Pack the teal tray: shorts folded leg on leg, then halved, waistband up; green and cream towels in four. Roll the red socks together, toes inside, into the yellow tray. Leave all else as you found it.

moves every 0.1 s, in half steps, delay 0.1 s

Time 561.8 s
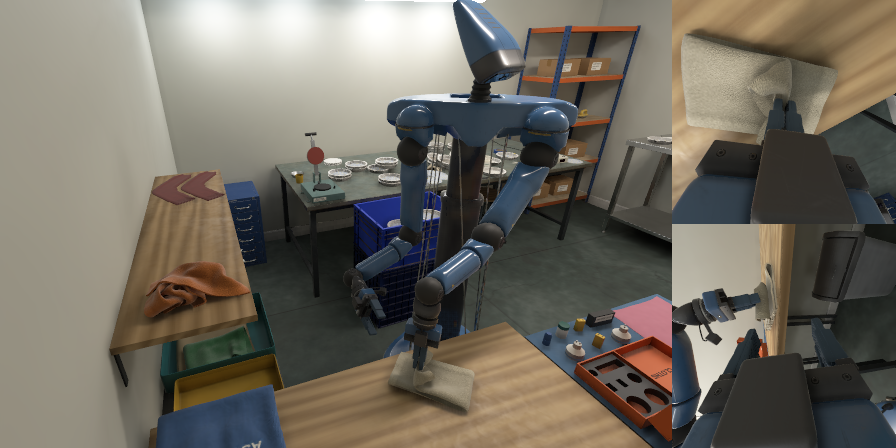C526 R531716493532521408470595511075e574681592 L555710443491597478408500539006e618641510

hold
R503502501498500497500 L500500500498500501500
R506506501498500494503 L500500500498500501504
R507510503498500489500 L498500501498500501500
R509512503497500485500 L497498502497500502512
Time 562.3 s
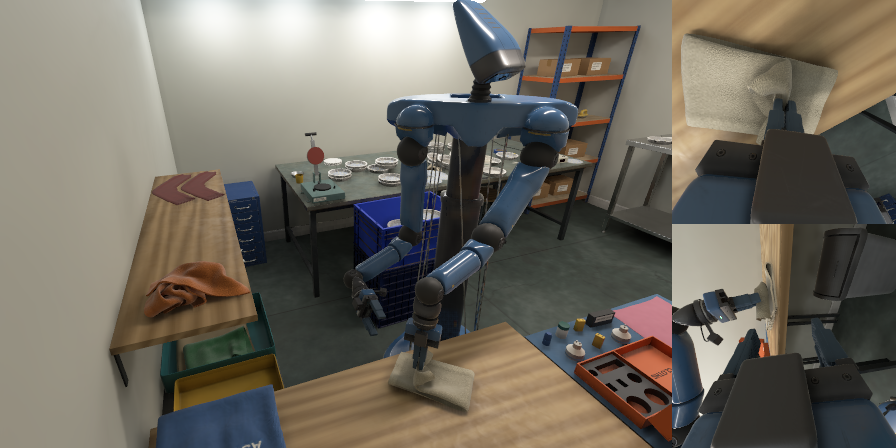C526 R531717493533519408473596510075e574681592 L555710443490597477408500539006e618642510

R509512503497502485500 L495500503497500502500
R509512503497502485500 L495500503496500500508
R509510503497500485500 L495500503496500500500
R507508503497500485500 L493500504497500502508
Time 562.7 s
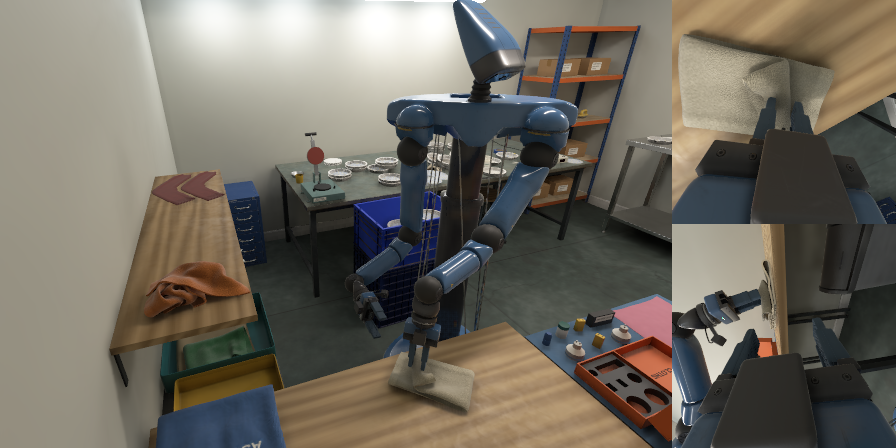C526 R533720494534514407484598509078e574681592 L554710443490596474408500539025e619644512

R506506501497500485500 L492500505497500502500
R503502501496500486500 L490500506497500502503
R503500501498500489500 L488500508495500503500
L485502507492500503500
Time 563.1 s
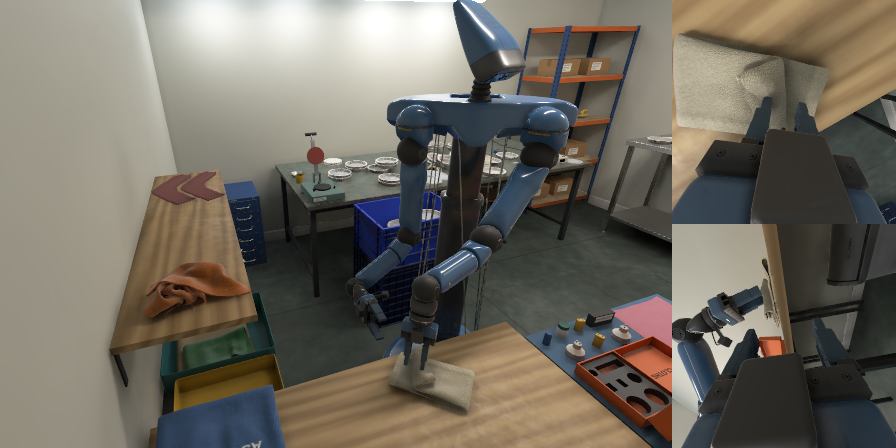C526 R535721494535508407495600506078e572681591 L552710444488595472408500539036e619645513

L484502508492500503500
R500500500 L485502510493500504503
L482502509493500504500
L482502509494500502500
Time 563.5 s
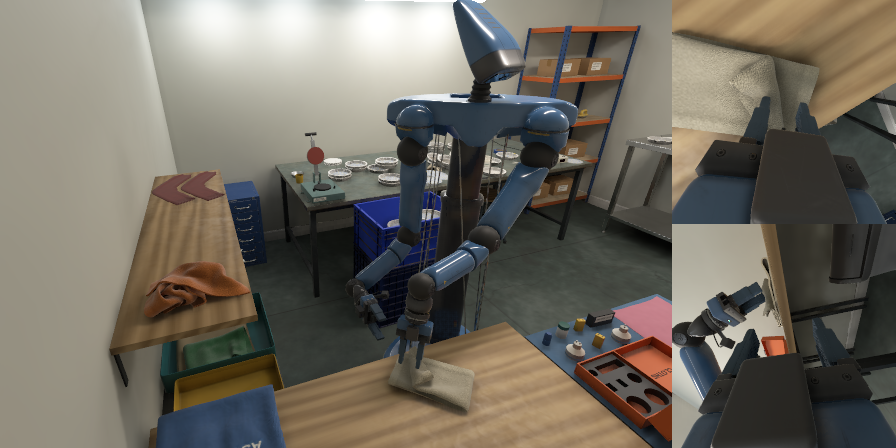C526 R535721494535507407497600506078e572681591 L549710446486593467408500539039e618647516

L484502508494500502500
L484504508495500503500
L483504511495502503500
L483502511495500503500
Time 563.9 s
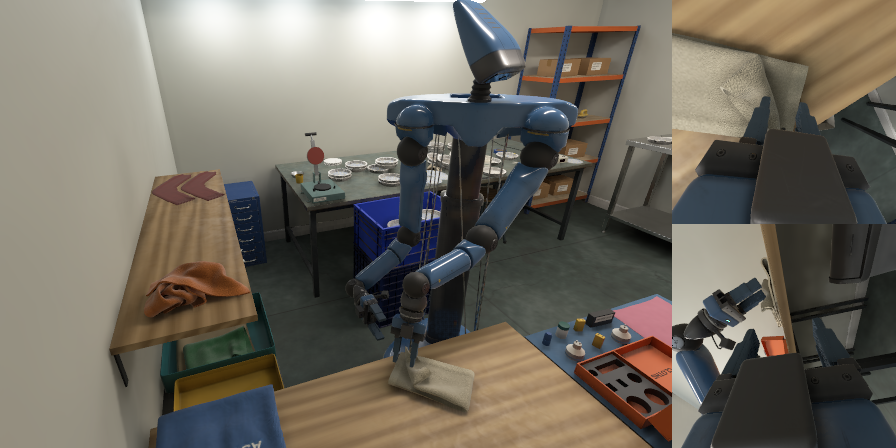C526 R535721494535507407497600506078e572681591 L545711448484591463408500539039e617647518

L484502508494500502500
L484502508
L482502509497500502500
L482502509495500503500
